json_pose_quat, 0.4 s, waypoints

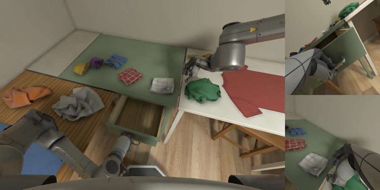R 572 -221 953, 2 26 -97, 100 -8 0, 34, tips 14 25 134, 25 76 135, 7 76 135, -11 76 131. L 319 73 675, 25 -7 -97, -93 27 -26, 0, tips 19 -52 132, 26 -59 137, 7 -50 133, -11 -58 131. Base. Head 0 53. Camera 130 -1 1394, 59 0 -80, 0 -100 0
{"right": {"position": [0.572, -0.221, 0.953], "rotation": [0.089, -0.730, -0.670, -0.096], "gripper": 0.034, "thumb": [0.014, 0.025, 0.134], "index": [0.025, 0.076, 0.135], "middle": [0.007, 0.076, 0.135], "ring": [-0.011, 0.076, 0.131]}, "left": {"position": [0.319, 0.073, 0.675], "rotation": [0.079, -0.594, 0.794, -0.105], "gripper": 0.000, "thumb": [0.019, -0.052, 0.132], "index": [0.026, -0.059, 0.137], "middle": [0.007, -0.050, 0.133], "ring": [-0.011, -0.058, 0.131]}, "base": [0.000, 0.000, 0.000], "head": [0.000, 0.930]}

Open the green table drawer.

{"right": {"position": [0.571, -0.221, 0.954], "thumb": [0.014, 0.026, 0.134], "middle": [0.007, 0.077, 0.136], "ring": [-0.011, 0.076, 0.132]}, "left": {"position": [0.292, 0.080, 0.677], "rotation": [0.078, -0.590, 0.796, -0.105], "thumb": [0.023, -0.081, 0.115], "index": [0.019, -0.029, 0.122], "middle": [0.006, -0.045, 0.129], "ring": [-0.011, -0.056, 0.130]}, "head": [0.001, 0.931]}
